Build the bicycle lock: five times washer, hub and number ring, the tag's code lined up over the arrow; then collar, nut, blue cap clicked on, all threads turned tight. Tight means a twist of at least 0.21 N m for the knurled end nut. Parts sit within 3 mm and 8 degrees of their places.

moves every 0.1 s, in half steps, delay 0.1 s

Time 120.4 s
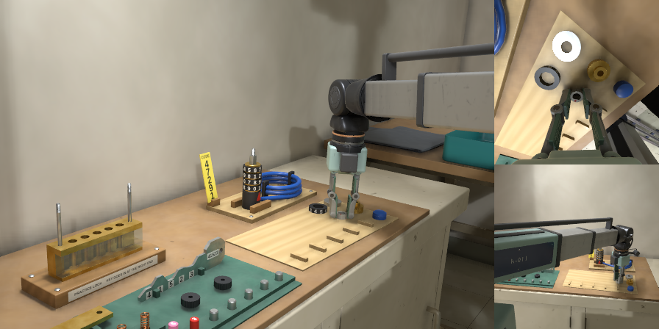C516 R550601526500600500600500496021e558540503

R459434505500480500500
R433424508500456500500
R416422510500430500500
R410428510500410500500
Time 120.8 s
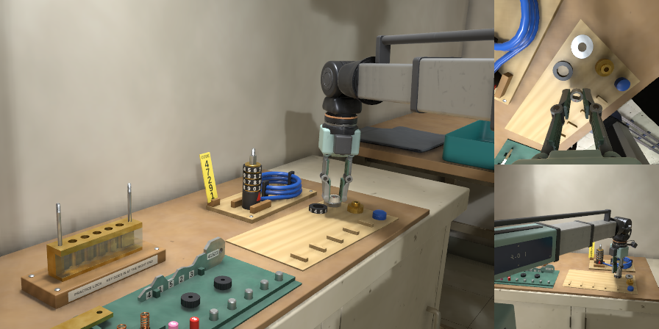C516 R545591526500600500600500508021e553532503

R412434512500398500500
R414438511500396500500
R412438512500394500500
R406436512500402500500
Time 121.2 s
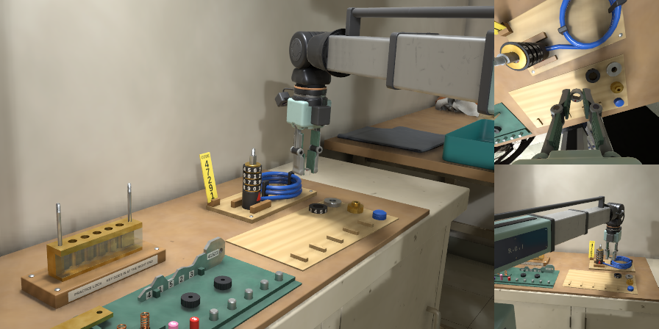C516 R529579528500600500579500562021e539521506

R400434512500418500500
R404444511500442500500
R418464509499468503500
R445486506
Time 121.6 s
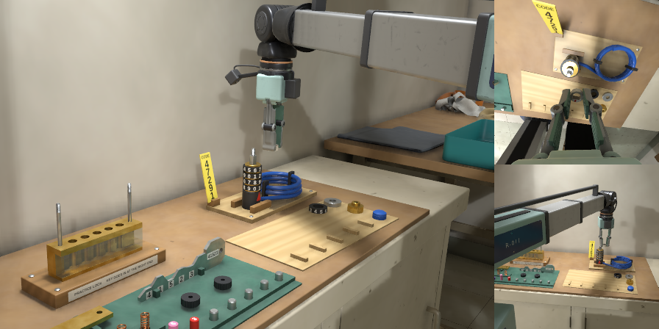C516 R512568531501600500537500593021e523512508

R470504505
R490510502500500500500
R498512501
R500510500
